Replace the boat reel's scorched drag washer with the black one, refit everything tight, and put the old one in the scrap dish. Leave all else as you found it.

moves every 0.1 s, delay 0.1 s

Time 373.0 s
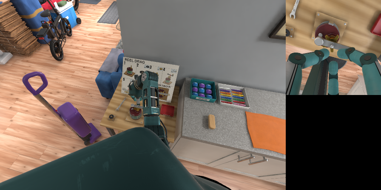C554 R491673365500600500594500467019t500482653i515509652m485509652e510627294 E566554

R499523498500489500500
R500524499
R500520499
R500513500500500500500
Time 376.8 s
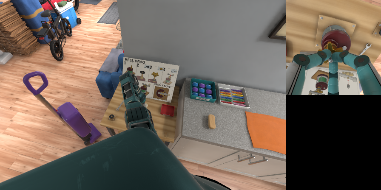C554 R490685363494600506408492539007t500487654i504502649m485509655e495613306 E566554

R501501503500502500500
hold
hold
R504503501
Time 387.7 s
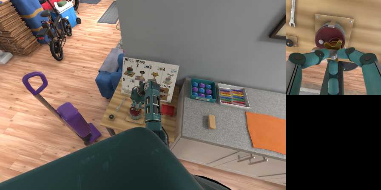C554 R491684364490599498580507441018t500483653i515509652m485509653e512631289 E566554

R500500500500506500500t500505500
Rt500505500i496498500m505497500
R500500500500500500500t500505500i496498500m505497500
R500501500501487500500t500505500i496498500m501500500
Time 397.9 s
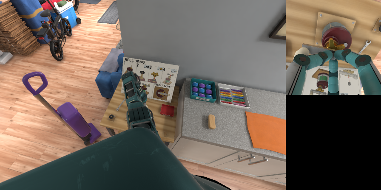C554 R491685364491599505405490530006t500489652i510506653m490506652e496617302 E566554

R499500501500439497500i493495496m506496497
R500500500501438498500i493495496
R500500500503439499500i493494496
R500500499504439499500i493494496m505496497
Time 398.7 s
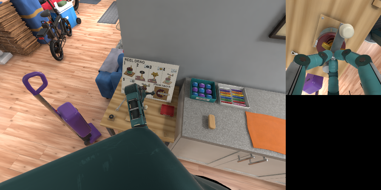C554 R491684364496600499476498403006t500489653i509505653m490506652e503635283 E566554

R500500500501492500500i494494496m505496497
Rt500505498i495495497m504497498
Rt500504498i496496497m503497498
Rt500503498i497497498m502498498
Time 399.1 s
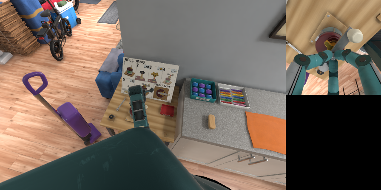C554 R491685364496600500489499401006t500489653i510506653m490506652e504635283 E566554

R500500500499503501500t500501499i499499499m501499499
R500499500499505501500t500499500i501500500m499500500
R500499500500508500500t500499500
R500499499500511499500t500498500i501501500m499501500
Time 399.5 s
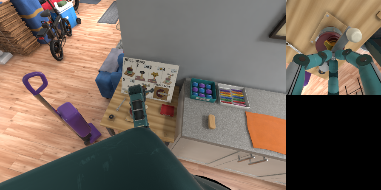C554 R491684364495600499482498402009t500488653i511506653m489506652e503635283 E566554

R500499499499522500500t500497500i502501500m498501500
R500499499498534500500t500495500i504502500m496502500
R500500500497546500500
R500500501497554499500t500498500
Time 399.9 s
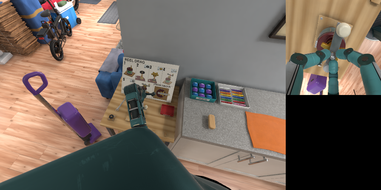C554 R491684364495600499442496419016t500483653i514508653m486508652e500632287 E566554

R499499501498558499500
R499499500499558500500
R500499499501559501500
R501499499502559502500
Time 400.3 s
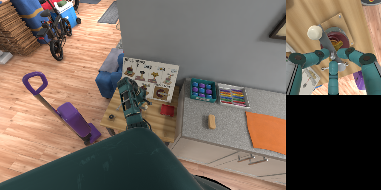C554 R491684364494600502401495488018t500483653i515509653m485509652e495622297 E566554

R501499500502559504500
R501500500502559505500
R501500500501559506500
R501500500500558506500
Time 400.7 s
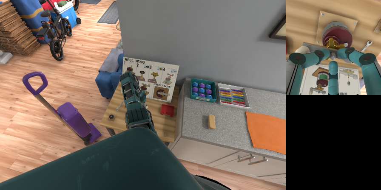C554 R491684364494599511425488565018t500483653i515509653m485509652e496612306 E566554

R500499500498558507500
R501499499497559508500
R501499500496559508500
R501500500495558507500
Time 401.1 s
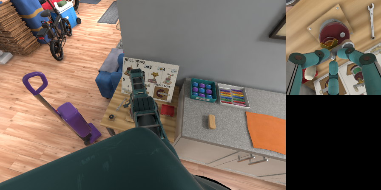C554 R491684364494599512498487599018t500483653i515509653m485509652e502605311 E566554

R500500501494559507500
R500501501494559506500
R501500501493558505500
R501500501492558504500
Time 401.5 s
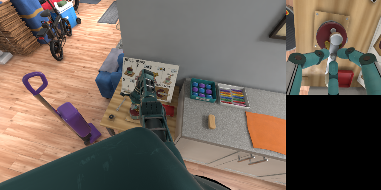C554 R491684364496600507572498569018t500483653i515509653m485509652e509613307 E566554

R500500501492559503500
R500501500492559501500
R500501500493559501500
R500501500496557501500
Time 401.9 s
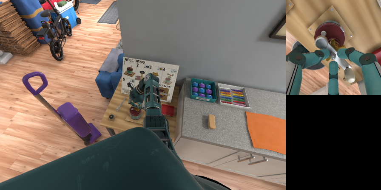C554 R491684364496600499600504493018t500483653i515509653m485509652e511624298 E566554

R500501499498550500500
R499501498499538500500
R500500499499522500500
hold
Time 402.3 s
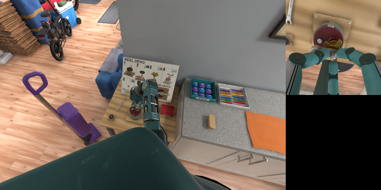C554 R491684364495600499581503442018t500483653i515509653m485509652e510632289 E566554

hold
R500501500
R500501500500500500500t500503500i497498500m502499500
R500500500500503500500t500505500i495497500m504498500
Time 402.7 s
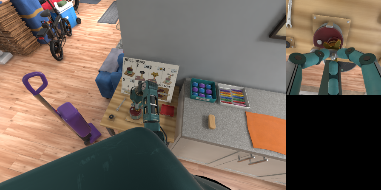C554 R491684364495600499580503441018t500483653i515509653m485509652e510632288 E566554

R500500500500506500500t500505500
Rt500505500i495497500m504498500
R500500500500499500500t500505500i495497500m504498500
R500500500501487500500t500500499i499499499m504498500
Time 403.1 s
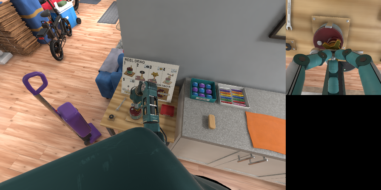C554 R491684364495600499577503437008t500488653i510506653m489507653e510632288 E566554

R500501499501473499500t500503499i496498498m502499499
R500501499502458499500t500506497i492495495m506496496
R500500500502449500500t500506498i493496497m504498497
R500500500504445500500t500506497i493496496m505497497
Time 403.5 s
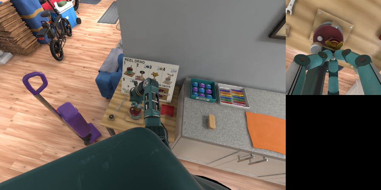C554 R491685364497600500599503485006t500489653i510506653m490506652e511626296 E566554

R500500499506444499500i492495496
R500500499508443498500t500506497m506496497
R500500499508443498500
R500500499507444497500
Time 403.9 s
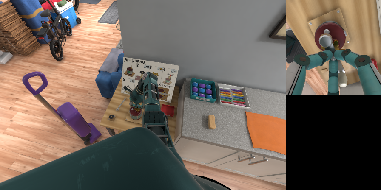C554 R491685364497600506585499552006t500489653i509505653m490506652e510618303 E566554

R500500499506444495500i492495495
R500500500506444494500
R500500500505444493500
R500500500504444493500
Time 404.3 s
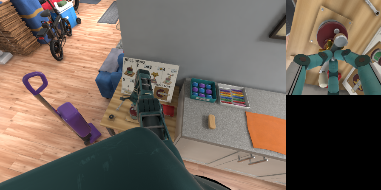C554 R491685364495599512523489597006t500489653i509505653m490506652e505607311 E566554

R500500500503444492500
R500500500501444492500
R500500501500444492500
R500500501499444493500
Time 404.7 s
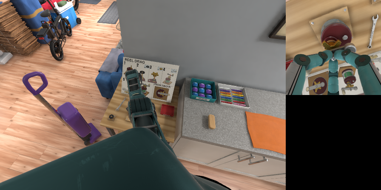C554 R491685364495599512446488583006t500489653i509505653m490506652e498606310 E566554

R500500501499444493500
R500500501498444494500
R500500501497443495500
R499500501496443496500
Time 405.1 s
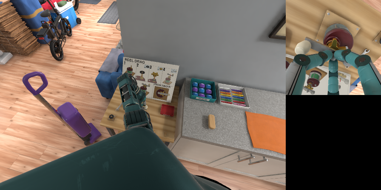C554 R491684364496600506402495519006t500489653i509505653m490506652e494616303 E566554

R500500501497443497500
R500500501498444498500
R500500500500444499500
R500501500501443500500
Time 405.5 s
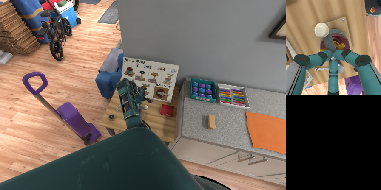C554 R491684364499600499424498435006t500489653i510505653m490506652e497629290 E566554

R500501500501445500500
R500500500501452500500
R500500500501462500500i493494496m506496496
R500501500501478500500
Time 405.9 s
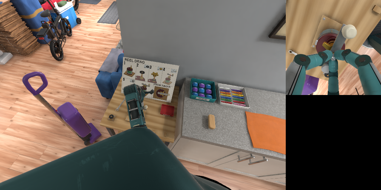C554 R491684364499600499476499403006t500489653i509505653m490506652e501634284 E566554

hold
Ri494495497m505497498
R500500500500500500500t500504498i495496497m504497498
Ri495495497m504497498
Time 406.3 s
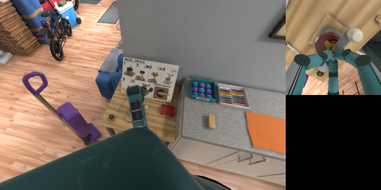C554 R491685364499600500489500401006t500489653i510506653m490506652e503635283 E566554

Ri495495497
R500500500500501500500t500503499i496497498m503498498
R500500500500503500500t500501499i499499499m501499499
R500500500500505500500t500499500i501500500m499500500
R500500500500508500500t500499500i501501500m499501500
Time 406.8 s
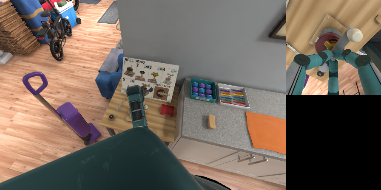C554 R491684364499600500487500401007t500489653i510506653m489506652e503635283 E566554

R500499499500512500500t500498500i502501500m498501500
R500499499500522500500t500497500i502501500m498501500
R500499500499533500500t500495500i505503500m496502500
R500499500499542500500i504502500m497502500
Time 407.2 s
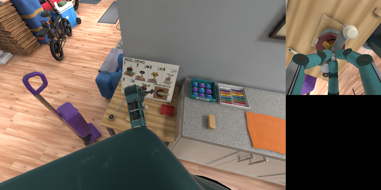C554 R491684364499600500469500405011t500486653i512507653m488507652e501634283 E566554

R500499501500548500500m498501500
R499500500500551500500
R499500501500551500500i500500499
R500499500501551500500
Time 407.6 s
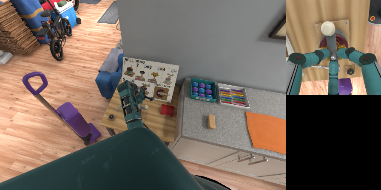C554 R491684364498600500418499443019t500482653i515509653m485509652e496628291 E566554

R500499500503551501500
R500500499505551503500
R501501499505550503500
R501501499503545503500
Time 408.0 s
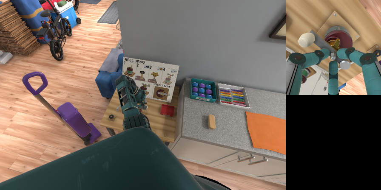C554 R491684364498600506401497511018t500482653i515509652m485509652e493619300 E566554

R501500500502537503500
R501500500501522503500
R500499501
hold
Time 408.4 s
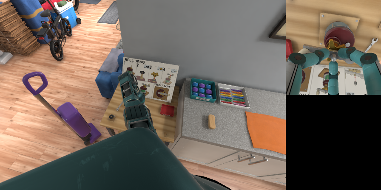C554 R491685364498600510419493558019t500482653i516509653m485509652e494611306 E566554

Ri498499500
hold
hold
Rt500506500i496498500m504498500
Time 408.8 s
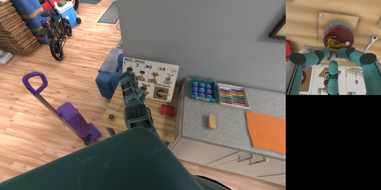C554 R491684364498599510420492559018t500482653i515509653m485509652e494611306 E566554

Ri495497500
Rt500506500m504498500
Rt500506500i495497500m504498500
Rt500502500i495497500m504498500
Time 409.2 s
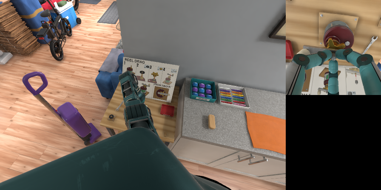C554 R491684364498599510420492559009t500488653i511506653m488507652e494611306 E566554

Rt500502499i498499499m501499499
Rt500505497i494497496m505497497
Rt500508496i492495494m507496495
R500500501
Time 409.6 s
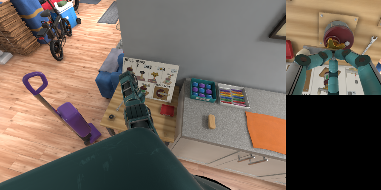C554 R491684364498599510420492559007t500489653i510506653m489506652e494611306 E566554

Rt500507497i493496496
R500499501500493499500t500506497m506496497
R500500501499480498500
R500501501498465497500
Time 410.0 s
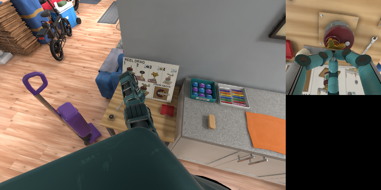C554 R491684364498599510418493556006t500489653i510506652m490506652e494611306 E566554

R499500501497453496500
R499500501496446496500
R500500501496443497500
R500500500497443497500
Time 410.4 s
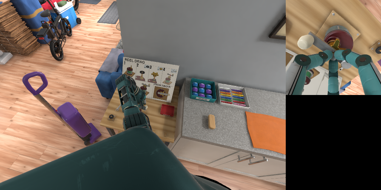C554 R491684364498600504400498500006t500489653i510506652m490506652e493619299 E566554

R500500500499443498500
R500500499500443499500
R500501499500443500500
R500501500500449500500
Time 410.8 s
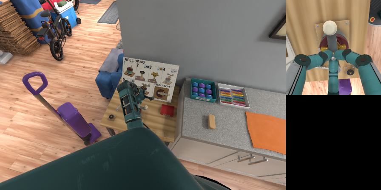C554 R491684364500600500439500421006t500489653i510506652m490506652e499632286 E566554

R500501500501457500500
R501500500501470500500
hold
R500500500500496500500
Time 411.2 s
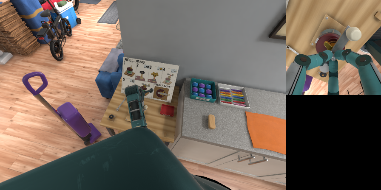C554 R491684364500600500488500401006t500489653i510506652m490506652e502635283 E566554

Ri494496497m504497498
Rt500505497i495496497m503498498
R500496500500501500500i495496497
R500489499500503500500t500505498i495496497m504497498
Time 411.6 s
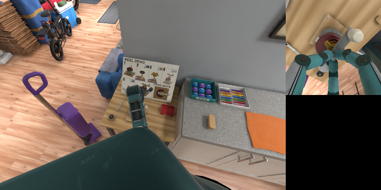C554 R491684364500600500489500401006t500490652i510506653m490506652e503635283 E566554

R500483500500508500500i495496497
R500481500500514500500
R500482500500516500500
R500486500499514500500i495496497m505497497
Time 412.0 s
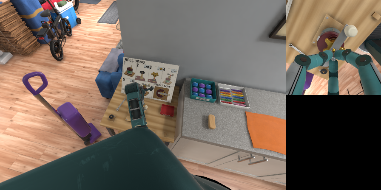C554 R491678364500600500475500403006t500490653i510506652m489506652e501634284 E566554

R500491500499509500500i495496497
Ri494496497
Ri494496497
hold
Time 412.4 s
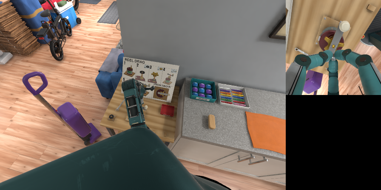C554 R491675364500600500465500406006t500489653i510506652m490506652e500633285 E566554

hold
R504500491500502500500
R509502481500505500500
R515511468500508500500
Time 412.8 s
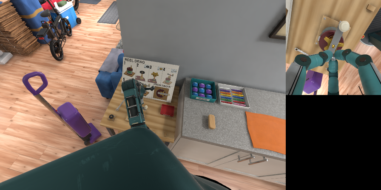C554 R492675362500600500463500407006t500489653i510506653m490506652e501635282 E566554

R519518460500509500500
R521524455500510499500t500506497i494496497
R520527457500510499500i494496496m505497497
R515532468500508500500i493495496m506496497
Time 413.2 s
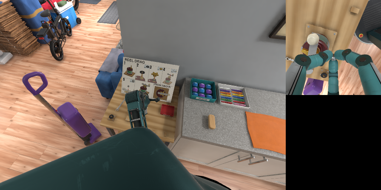C554 R498681348500600500453500412006t500489653i510506653m490506652e504641271 E566554

R509536480500505500500i493495496
R504533491
R501525497499501500500
R500513501
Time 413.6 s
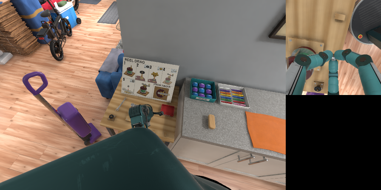C554 R503696339500600500446500416006t500490653i510506652m490506652e507645260 E566554

hold
hold
hold
hold
R500501500
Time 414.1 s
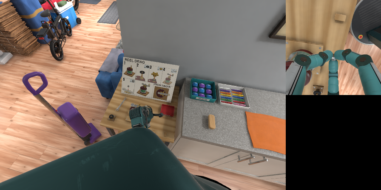C554 R503698339500600500446500416006t500490653i510506652m490506652e507645260 E566554

R500505500e500505499
R500512500e500512499
R500520499e500519499
R500526500e500522499
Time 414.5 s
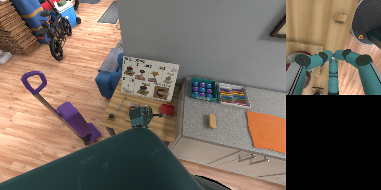C554 R503698339500600500446500416006t500490653i510506652m490506652e507645260 E566554

R500527500e500523499
R500524500e500523499
R500522500e500522499
R500522500e500522499
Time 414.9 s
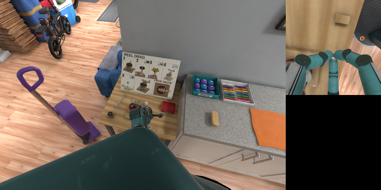C554 R503700339500600500446500416006t500490653i510506652m490506652e507645259 E566554

R500521500e500522500
R500518500e500522500
R500512500e500519500
hold
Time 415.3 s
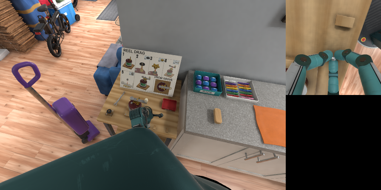C554 R503698339500600500446500416006t500490653i510506652m490506652e507645260 E566554

hold
hold
hold
R500501500
Rt500504498i496498498m504498498
